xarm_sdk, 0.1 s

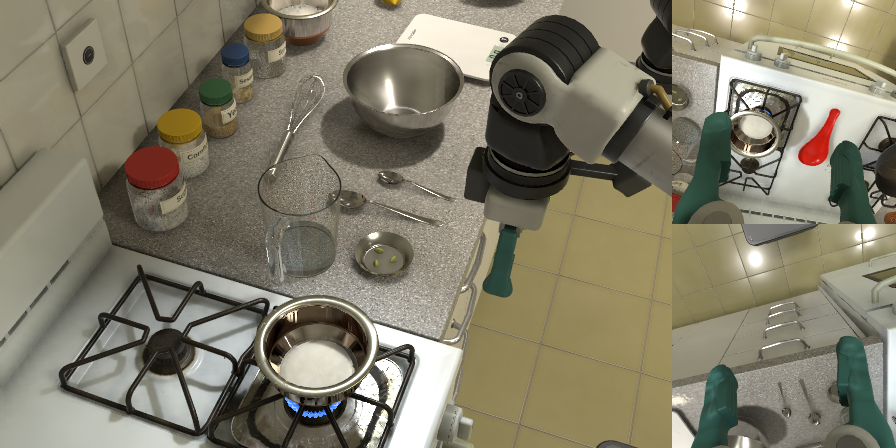R 340 -33 264, 0 0 -100, 0 100 0, 72. L 446 335 392, 0 0 -100, 0 100 0, 72. Camera 405 854 939, 26 -65 -72, -93 -36 -1
right.set_servo_cartesian([339.7, -33.3, 263.7, -179.8, -0.1, 179.9])
right.set_gripper_position(850)
left.set_servo_cartesian([445.8, 335.4, 392.2, -179.9, -0.2, 180.0])
left.set_gripper_position(850)

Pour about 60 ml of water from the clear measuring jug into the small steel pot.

right.set_servo_cartesian([339.0, -33.3, 243.0, -179.9, 0.0, 179.9])
left.set_servo_cartesian([445.3, 335.5, 372.0, -180.0, -0.1, 180.0])
